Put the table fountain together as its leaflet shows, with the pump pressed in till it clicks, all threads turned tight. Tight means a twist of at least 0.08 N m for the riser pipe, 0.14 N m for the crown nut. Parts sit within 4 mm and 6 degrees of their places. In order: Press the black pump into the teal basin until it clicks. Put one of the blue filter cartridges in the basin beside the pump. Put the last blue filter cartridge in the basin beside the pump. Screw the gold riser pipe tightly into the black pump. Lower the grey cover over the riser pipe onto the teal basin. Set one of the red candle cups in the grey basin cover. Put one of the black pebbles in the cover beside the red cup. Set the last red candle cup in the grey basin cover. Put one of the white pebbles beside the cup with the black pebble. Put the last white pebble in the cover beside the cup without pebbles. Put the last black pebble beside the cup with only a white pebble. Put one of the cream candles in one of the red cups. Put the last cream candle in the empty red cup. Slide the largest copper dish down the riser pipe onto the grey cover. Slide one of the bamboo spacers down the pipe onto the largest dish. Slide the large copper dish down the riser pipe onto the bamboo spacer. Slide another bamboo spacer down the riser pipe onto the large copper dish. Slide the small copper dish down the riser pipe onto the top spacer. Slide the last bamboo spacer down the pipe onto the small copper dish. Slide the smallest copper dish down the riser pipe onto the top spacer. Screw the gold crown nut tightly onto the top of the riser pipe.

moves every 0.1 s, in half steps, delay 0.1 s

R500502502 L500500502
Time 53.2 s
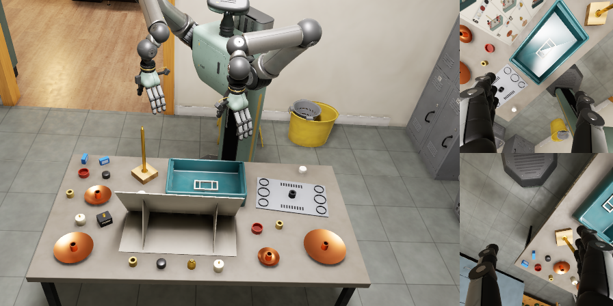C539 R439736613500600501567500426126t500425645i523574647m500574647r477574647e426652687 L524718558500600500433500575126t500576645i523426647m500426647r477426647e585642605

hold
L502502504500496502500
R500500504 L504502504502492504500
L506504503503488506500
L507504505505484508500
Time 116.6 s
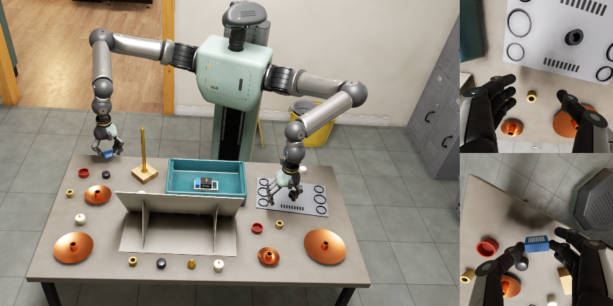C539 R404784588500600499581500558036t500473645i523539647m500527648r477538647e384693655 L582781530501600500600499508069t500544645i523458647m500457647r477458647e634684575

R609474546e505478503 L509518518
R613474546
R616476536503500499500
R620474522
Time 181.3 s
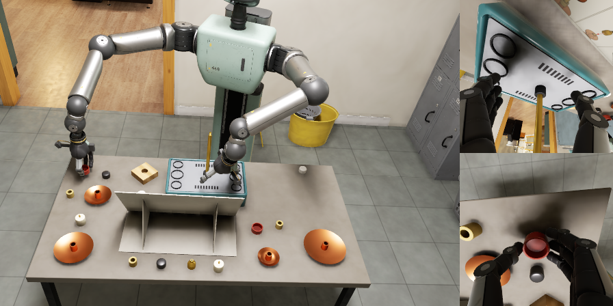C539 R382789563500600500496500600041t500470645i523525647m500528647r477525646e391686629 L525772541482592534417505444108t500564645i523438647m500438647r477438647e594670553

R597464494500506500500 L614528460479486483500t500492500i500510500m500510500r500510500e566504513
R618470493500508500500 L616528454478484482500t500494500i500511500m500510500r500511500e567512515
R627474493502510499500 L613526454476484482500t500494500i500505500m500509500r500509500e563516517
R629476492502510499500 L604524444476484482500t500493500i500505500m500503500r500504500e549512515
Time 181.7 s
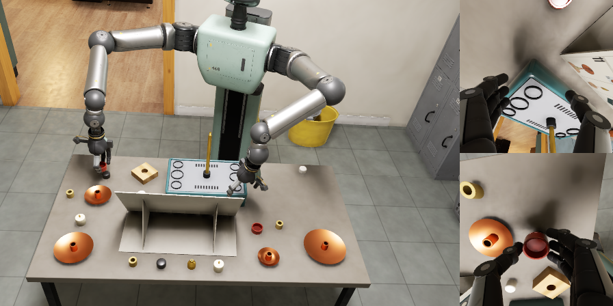C539 R404783561500600500501500600041t500470645i523525647m500528647r477525646e392683628 L547777532490598519424505435091t500558646i523448647m500449647r477449647e608672556

R628474491500510500500 L585522431478486486500t500492500i500504500m500503500r500503500e530518508
R625476492500510500500e532480456 L552518418481488487500t500501500i500503500m500501500r500501500e500522496
R626476491501512497500e542468447 L516514413483488488500t500496500i500505500m500505500r500505500e464516484
R626476491501512497500e549472444 L491510420488492493500t500500499i500501500m500501500r500501500e450514479
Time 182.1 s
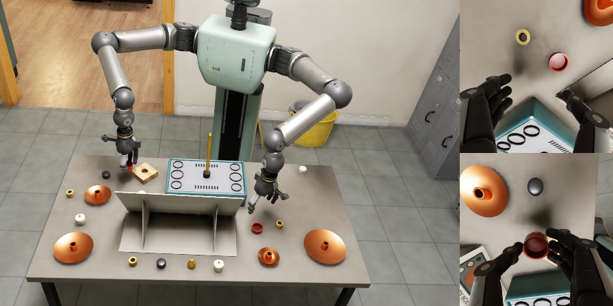C539 R431778559500600500509500600041t500470645i523525647m500528647r477525646e399679619 L559781515499600504431502427085t500554646i523452647m500451647r477452647e609675556

R625476492500510500500e557468442 L487512440491496495500t500496499e454512482
R625476494500510500500e563470442 L489512463495498498500t500494500i500502500m500502500r500502500
R627474493500510500500e568480442 L496506486497498499500t500499500i500499500m500500499r500499500
R623480493501508497500e574476445 L499502498t500499500
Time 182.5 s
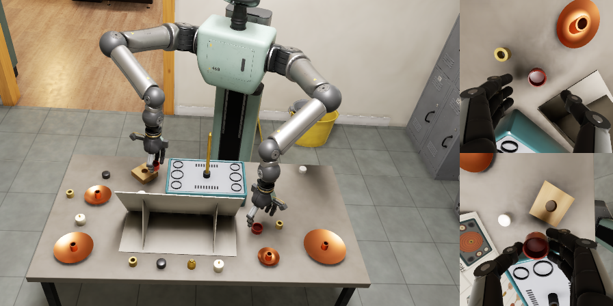C539 R458772557500600500517500599041t500470645i523525647m500528647r477525646e412673606 L558783505501600501433501426079t500550645i523453647m500453647r477453647e602677554

R608490494501506497500e575474452
R575508496500504500500 Lm500499500
R535532499500502500500
R507536501
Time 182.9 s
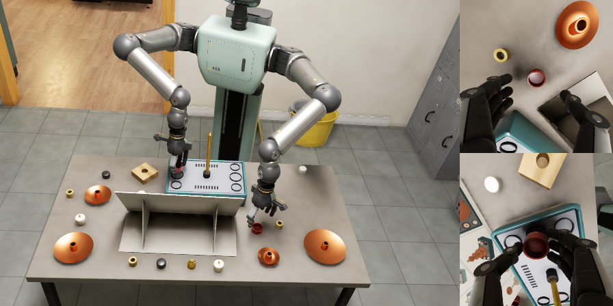C539 R475774556500600500520500598041t500470645i523525647m500528647r477525646e424671598 L558783505501600500433501426080t500550645i523452647m500452646r477452647e602677554

R496522502
L499500503
hold
hold
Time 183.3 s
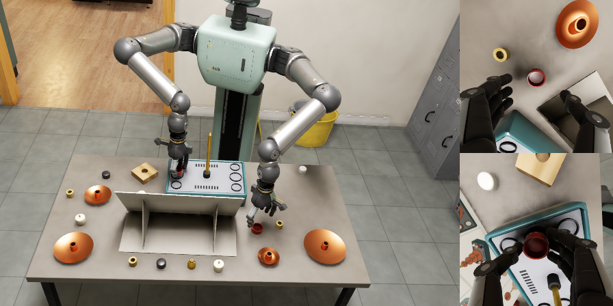C539 R475776556500600500520500598041t500470645i523525647m500528647r477525646e423673598 L558783505501600500433501426080t500550645i523452647m500452646r477452647e602677554

R500504504496500497500
R501510506
R500514504498502496500
R499516503
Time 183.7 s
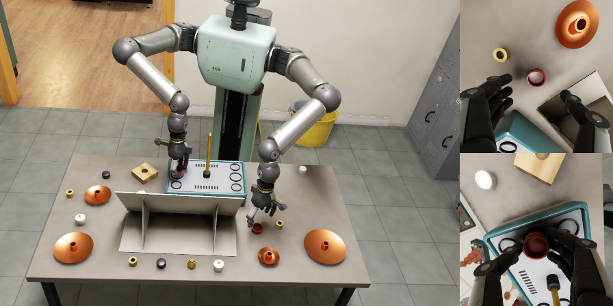C539 R475778556502600499521501598041t500470645i523525647m500528647r477525646e422674598 L557783505501600500433501426080t500550645i523452647m500452646r477452647e602677554

R499514503500500500500
R499512503
R501508502
Rt500502499r500499500
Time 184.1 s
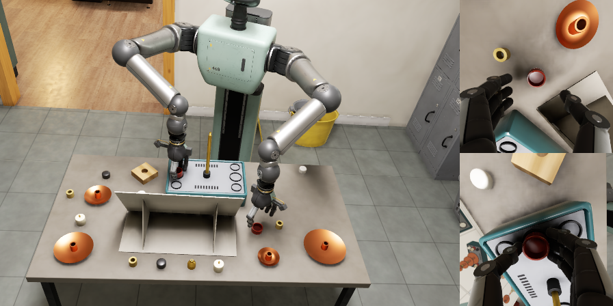C539 R475780556502600499521501598040t500470645i523525647m500527647r477525646e422676598 L558783505501600500433501426080t500550645i523452647m500452646r477452647e602677554

Rt500503499i500499500
hold
Rt500505499i500498500m500495500r500498500
R499500503
R499496503r500499500
R499496503t500504499m500496499
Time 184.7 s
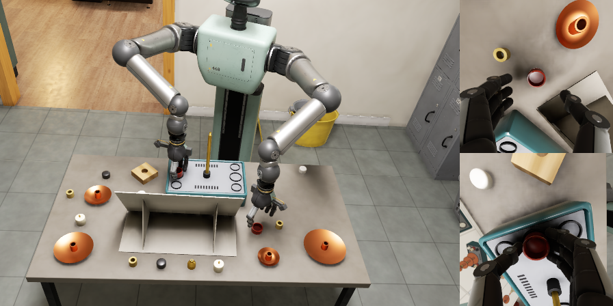C539 R475780556502600499521500598040t500470645i523523647m500528647r477523646e422675598 L557783505501600500433501426080t500550645i523452647m500452646r477452647e602677554

R496498502t500502500i500501500r500501500
R496502502
Rt500501500m500496499
R499504503i500501500r500501500
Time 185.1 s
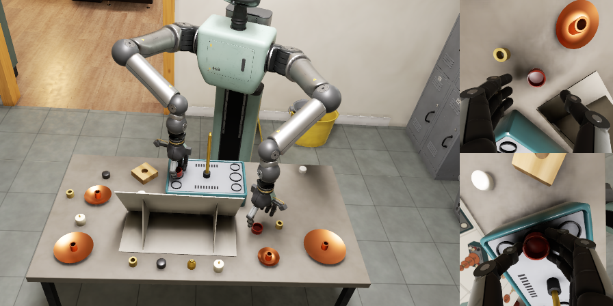C539 R474779556502600499521501598040t500470645i523524647m500528647r477524646e421675599 L557783505501600500433501426080t500550645i523452647m500452646r477452647e602677554

hold
hold
R501500502
Rt500501500m500498500
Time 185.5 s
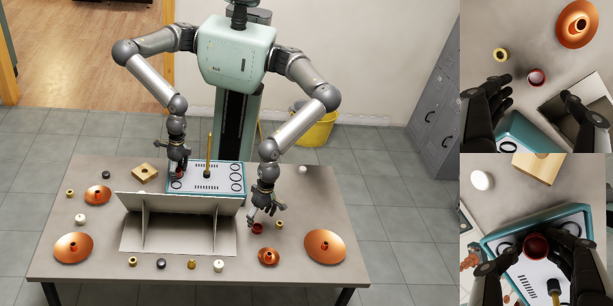C539 R474780556502600499521501598040t500470645i523524647m500528647r477524646e421675599 L557783505501600500433501426080t500550645i523452647m500452646r477452647e602677554

Rm500499500
R499498503t500499500m500501500
Ri500501500r500501500
R501498502t500499500i500502500m500501500r500502500
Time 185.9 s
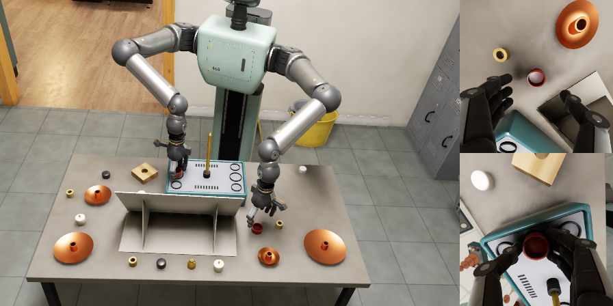C539 R474779557502600499521501598042t500469645i523524647m500529647r477524646e421675599 L557783505501600500433501426080t500550645i523452647m500452646r477452647e602677554

Rt500498500i500502500m500501500r500502500
Rt500496500i500504500m500503500r500504500
Rt500493500i500509500m500506500r500508500
Rt500493500i500511500m500507500r500510500
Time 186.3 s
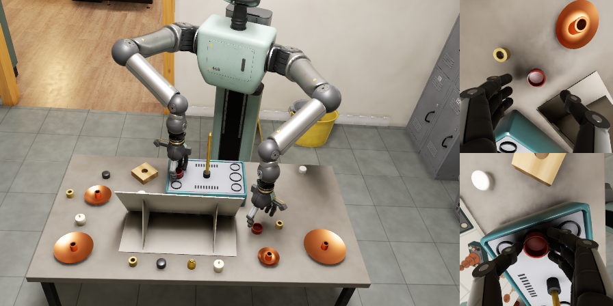C539 R474779556502600499521501598048t500466645i523529647m500532647r477529646e421675599 L557783505501600500433501426080t500550645i523452647m500452646r477452647e602677554

Rt500495500i500508500
Rr500505500
Rt500500499i500501500r500502500
R499500503t500497500i500504500m500504500r500504500
R499498503t500494500i500506500m500506500r500506500
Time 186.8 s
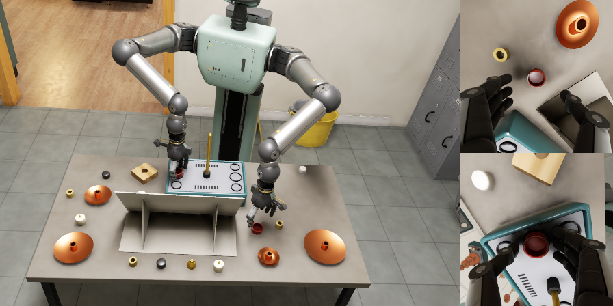C539 R474779556502600499521501598057t500462645i523536647m500537647r477536646e421675599 L557783505501600500433501426080t500550645i523452647m500452646r477452647e602677554

hold
R501496502t500496500
R501484502
R496470502
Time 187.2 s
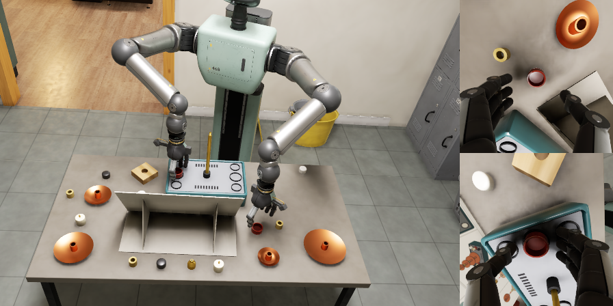C539 R474777557502600499521501598068t500456645i523542647m500542647r477542646e421674599 L557783505501600500433501426080t500550645i523452647m500452646r477452647e602677554

R481464502
R459466506
R422482508
R392504511e440492550
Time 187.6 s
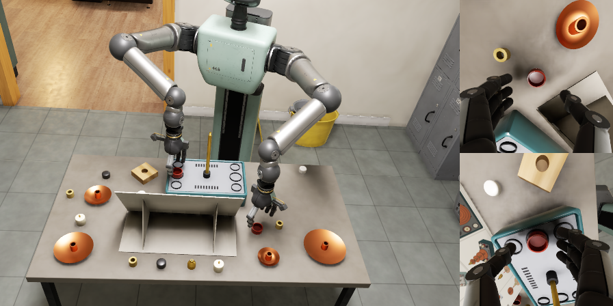C539 R465770557502600499521501598068t500456645i523542647m500542647r477542646e414670605 L558783505501600500433501426080t500550645i523452647m500452646r477452647e602677554

R375516512
R374518513501500502500
R374520513
R373518511
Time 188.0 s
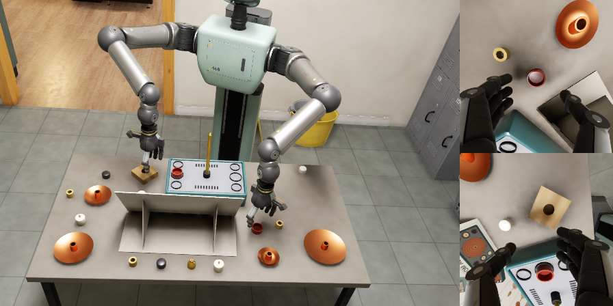C539 R441774559502600500520500598068t500456645i523542647m500542647r477542646e401671617 L557783505501600500433501426080t500550645i523452647m500452646r477452647e602677554

R374518513499500503500
R374518513e470506540
R382518511e476510533
R394518510501500502500e478524528
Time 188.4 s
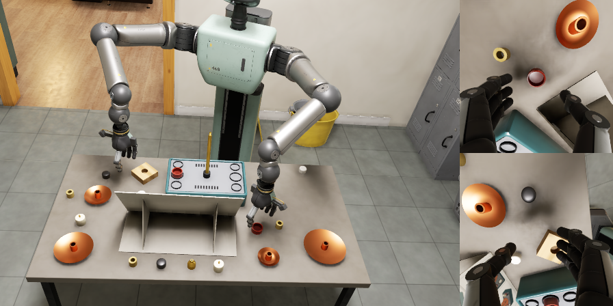C539 R414777562501600500520500598068t500456645i523542647m500542647r477542646e394673627 L557783505501600500433501426080t500550645i523452647m500452646r477452647e602677554

R426524508e485528516
R459526506
R484516503
R496506502
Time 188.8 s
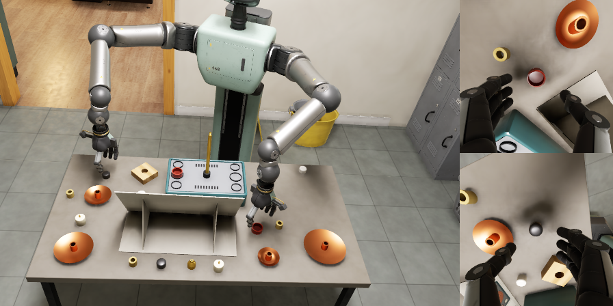C539 R400782563501600500520500598068t500456645i523542647m500542647r477542646e392678629 L557783505501600500433501426080t500550645i523452647m500452646r477452647e602677554

hold
hold
R501526502t500502500i500498500m500499500r500498500
R501548502t500505500i500495500m500495500r500495500
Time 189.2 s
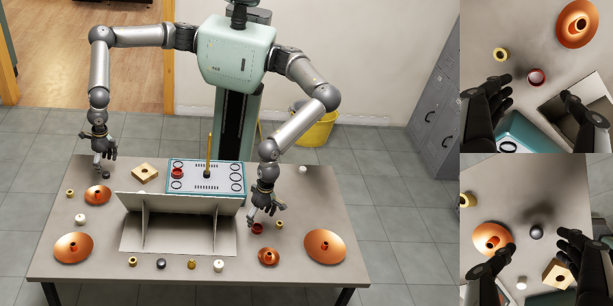C539 R400784563500600500520500598068t500456645i523542647m500542647r477542646e392679628 L557783505501600500433501426080t500550645i523452647m500452646r477452647e602677553

R503554501t500508500i500492500m500492500r500491500
R503546501t500511500i500489500m500489500r500489500
R501538502t500512500i500488500m500489500r500488500
R499528503t500512500i500488500m500488500r500488500
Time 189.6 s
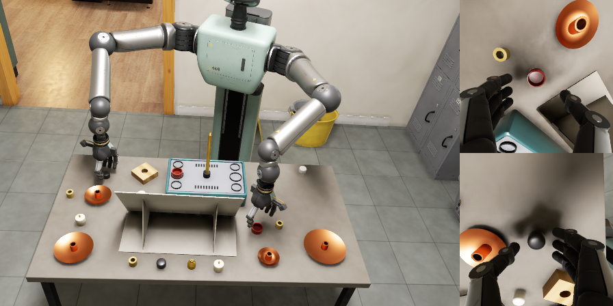C539 R400794563500600500521500598048t500466645i523531647m500532647r477531647e393684626 L557783505501600500433501426080t500550645i523452647m500452646r477452647e602677553

R501520502t500512500i500489500m500488500r500489500
R501514502t500504499i500498499m500497499r500499500
Rt500509497i500495498m500495498r500496499
Rt500501500i500497500m500498500r500498500
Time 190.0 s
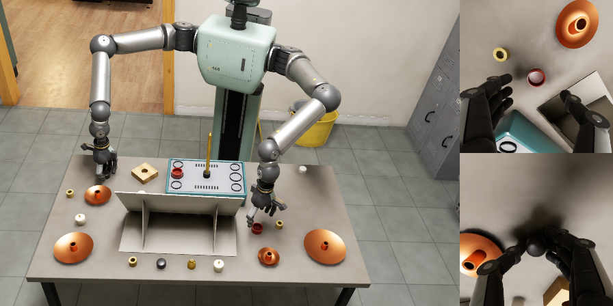C539 R400797563500600500521500598031t500475645i523523646m500523646r477523646e393686625 L557783505501600500433501426080t500550645i523452647m500452646r477452647e602677554

Rt500505499i500497500m500496500
Rt500510497i500496499m500492498r500495499
Rt500516495i500494498m500490497r500493498
Rt500514495m500489497
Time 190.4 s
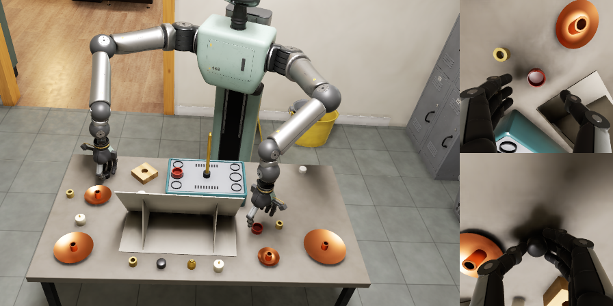C539 R400797563500600500520500598027t500480644i523517645m500525647r477516645e393686625 L557783505501600500433501426080t500550645i523452647m500452646r477452647e602677554

Rt500513496i500495499m500486496r500495499
Rt500511497m500484496
R501498502t500508498i500499500m500486496r500499500
R501484502t500506499i500501501m500488497r500501501
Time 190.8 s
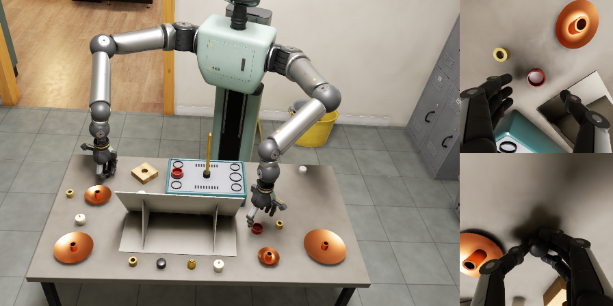C539 R400797563500600500520500598027t500480644i523513644m500525648r477513645e393686625 L557783505501600500433501426080t500550645i523452647m500452646r477452647e602677554

R505466502500502500500t500503499i500503501m500489497r500503501
R527454505500512500500t500502499i500504501m500491498r500504501
R554450508500522500500t500501500i500504501r500504501
R589454511500538500500t500501500m500493498e505480496
